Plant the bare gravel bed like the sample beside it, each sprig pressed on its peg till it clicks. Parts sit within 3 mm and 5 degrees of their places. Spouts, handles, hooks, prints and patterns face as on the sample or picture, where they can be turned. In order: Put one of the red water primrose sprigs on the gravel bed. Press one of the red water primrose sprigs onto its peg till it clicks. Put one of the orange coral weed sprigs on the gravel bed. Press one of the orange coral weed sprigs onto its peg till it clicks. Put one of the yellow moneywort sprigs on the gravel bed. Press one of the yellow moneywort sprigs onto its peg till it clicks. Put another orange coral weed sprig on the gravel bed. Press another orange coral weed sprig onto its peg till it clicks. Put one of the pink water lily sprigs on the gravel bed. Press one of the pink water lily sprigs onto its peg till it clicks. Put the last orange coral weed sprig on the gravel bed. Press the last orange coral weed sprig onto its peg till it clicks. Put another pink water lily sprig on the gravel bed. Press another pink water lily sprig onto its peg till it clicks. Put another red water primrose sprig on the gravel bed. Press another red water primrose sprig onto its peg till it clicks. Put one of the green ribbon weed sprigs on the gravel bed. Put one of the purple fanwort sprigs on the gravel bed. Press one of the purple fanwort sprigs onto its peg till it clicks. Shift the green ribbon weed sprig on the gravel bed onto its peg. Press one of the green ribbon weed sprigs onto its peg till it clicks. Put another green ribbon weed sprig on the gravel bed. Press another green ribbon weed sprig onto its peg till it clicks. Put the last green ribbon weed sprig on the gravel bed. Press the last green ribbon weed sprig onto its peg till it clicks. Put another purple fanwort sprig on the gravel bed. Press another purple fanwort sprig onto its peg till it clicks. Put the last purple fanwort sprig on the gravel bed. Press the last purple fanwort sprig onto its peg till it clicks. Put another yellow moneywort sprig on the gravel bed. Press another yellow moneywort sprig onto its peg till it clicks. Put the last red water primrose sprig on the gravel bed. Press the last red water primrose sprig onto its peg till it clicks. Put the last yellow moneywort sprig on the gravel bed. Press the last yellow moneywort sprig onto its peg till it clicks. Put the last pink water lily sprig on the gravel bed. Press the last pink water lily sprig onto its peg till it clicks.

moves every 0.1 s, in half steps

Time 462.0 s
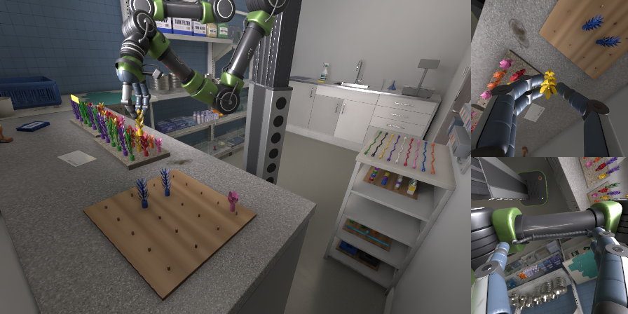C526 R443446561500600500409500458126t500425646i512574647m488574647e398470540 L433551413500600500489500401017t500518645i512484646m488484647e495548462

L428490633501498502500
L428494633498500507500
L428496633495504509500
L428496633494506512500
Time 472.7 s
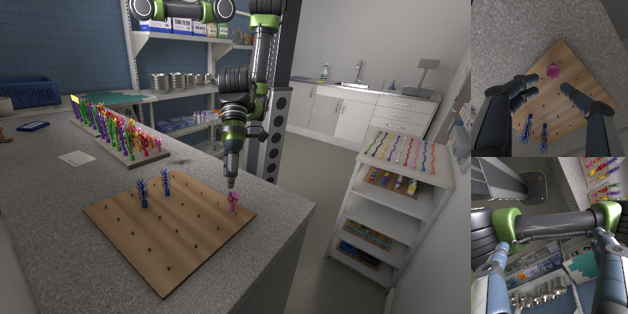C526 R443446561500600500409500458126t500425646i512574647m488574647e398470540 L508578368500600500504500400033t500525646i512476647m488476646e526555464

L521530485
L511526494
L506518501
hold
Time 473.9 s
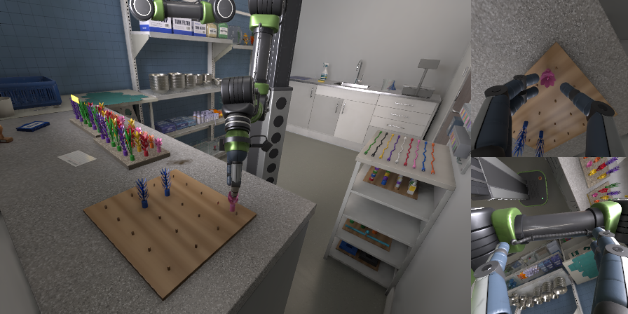C526 R443446561500600500409500458126t500425646i512574647m488574647e398470540 L509583367501600500504500400033t500525646i512476647m488476646e527555465

hold
hold
hold
hold
L500508503
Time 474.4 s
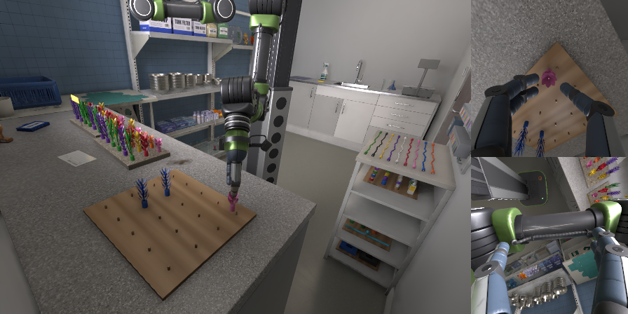C526 R443446561500600500409500458126t500425646i512574647m488574647e398470540 L509583367501600500504500400033t500525646i512476647m488476646e527555465

L498518501
L498528501
L501532502t500496500i500505500m500504500
L501528502t500495500
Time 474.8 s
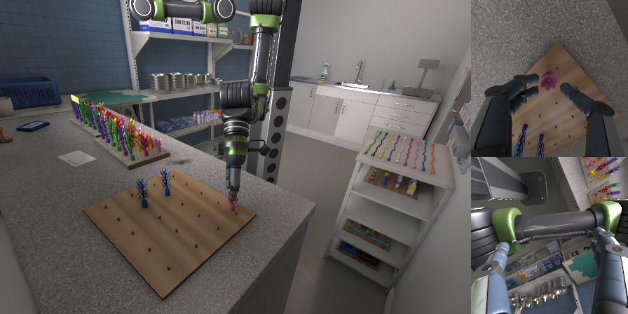C526 R443446561500600500409500458126t500425646i512574647m488574647e398470540 L509587367501600500504500400032t500525646i512476647m488476646e527555466

L501522502t500495500i500505500m500504500
Lt500495500i500505500m500504500
L501506502t500495500i500505500m500504500
Lt500499500i500501500m500504500
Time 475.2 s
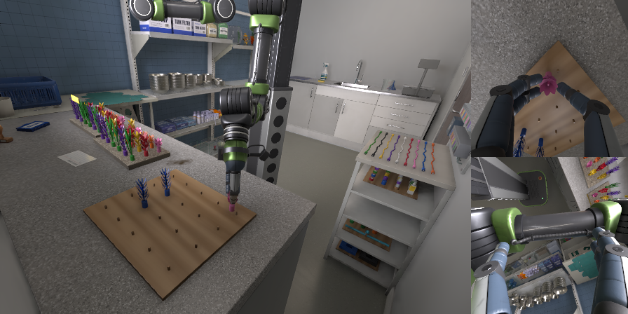C526 R443446561500600500409500458126t500425646i512574647m488574647e398470540 L509590367501600500504500400021t500519646i512481647m488481647e527555466

Lt500497499i500503499m500501500
Lt500494498i500505498m500503499
hold
Lt500493498i500506499m500504499
Lt500494498
L503498503m500504499
L503486503i500505498
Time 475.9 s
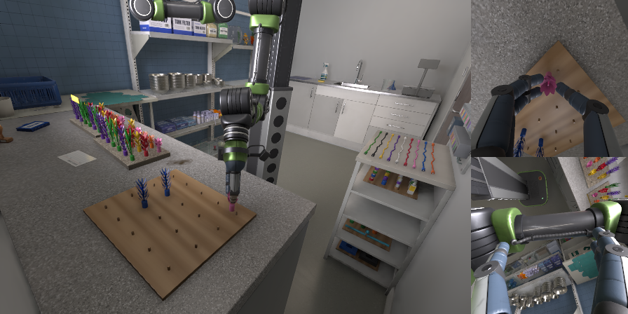C526 R443446561500600500409500458126t500425646i512574647m488574647e398470540 L509590367501600500504500400018t500518645i512483647m488482646e527555466

L499472506
L485456517
L470446532
L446448554
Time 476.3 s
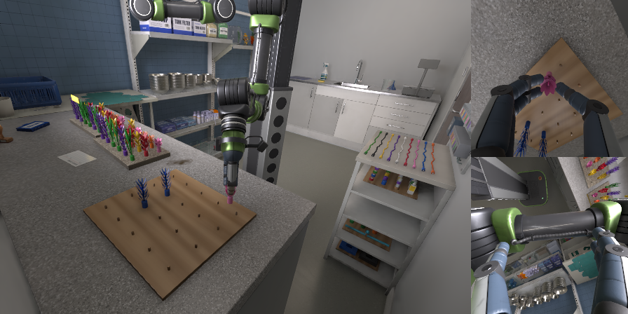C526 R443446561500600500409500458126t500425646i512574647m488574647e398470540 L506583370501600500504500400018t500517645i512483646m488482646e527555467

L425456576501502502500
L408466593
L400472602501504502500
L395474606
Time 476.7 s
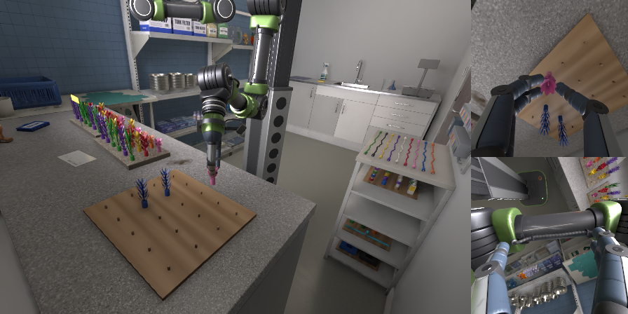C526 R443446561500600500409500458126t500425646i512574647m488574647e398470540 L492578384500600500503500400017t500517645i512483646m488482646e527556472

L395476609501504502500
L394476610
L392478608503504500500
L392478608503504500500
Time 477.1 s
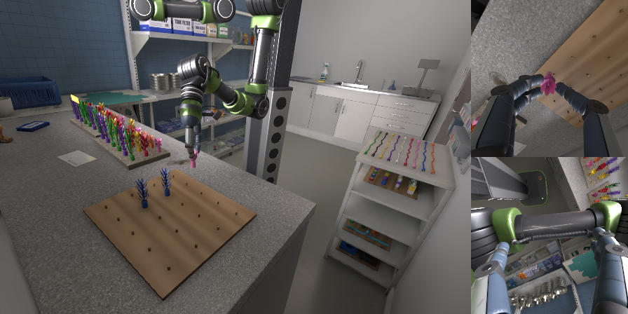C526 R443446561500600500409500458126t500425646i512574647m488574647e398470540 L475575401500600500501500400017t500517645i512483646m488482646e527556476

L392476608503504500500
L392476608501504502500
L392476608501504502500
L392478608501506502500
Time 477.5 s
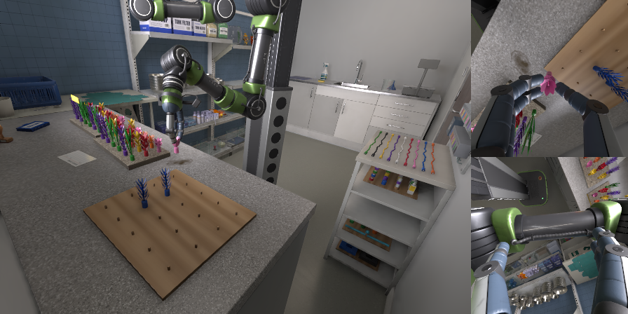C526 R443446561500600500409500458126t500425646i512574647m488574647e398470540 L458571417500600500498500400017t500517645i512483646m488482646e524556475

L392478608
L392476608504504502500
L392476608504504502500
L394476607503504500500
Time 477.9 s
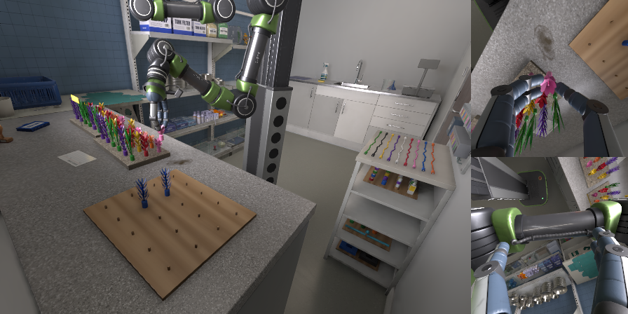C526 R443446561500600500409500458126t500425646i512574647m488574647e398470540 L440568434500600501496501400017t500517645i512483646m488482646e514555474

L395476609503506500500
L395476609501508504500
L394476610499510506500
L394476610499510508500
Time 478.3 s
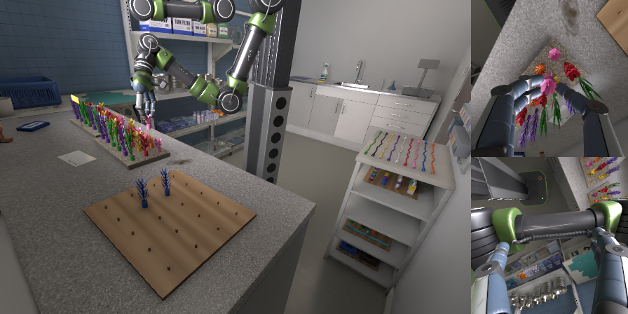C526 R443446561500600500409500458126t500425646i512574647m488574647e398470540 L423564451499600501492501400017t500517645i512483646m488482646e502552476

L395476609499510508500
L394476607501510507500
L394478607499508506500
L394480607503506503500
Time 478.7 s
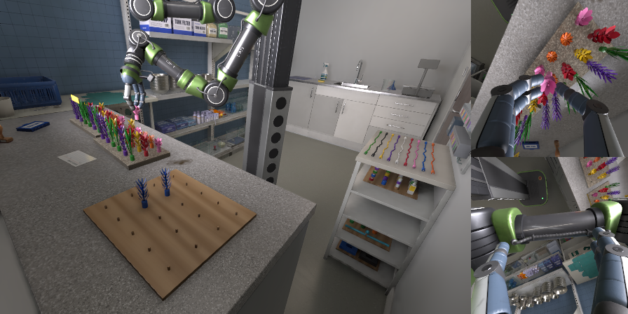C526 R443446561500600500409500458126t500425646i512574647m488574647e398470540 L406561468496600500487500401017t500517645i512483646m488482646e489546481

L394488607503504500500t500496499m500504499
L397504605505498496500
L403524597504494492500
L422548579
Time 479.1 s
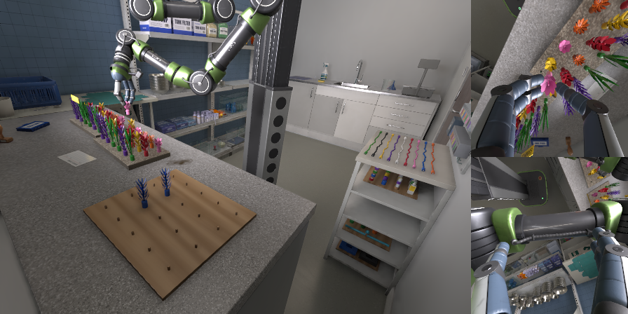C526 R443446561500600500409500458126t500425646i512574647m488574647e398470540 L389562484499600502488502401017t500517645i512483646m488483646e474537488

L443566557502496496500
L468572534
L487566516
L498550507
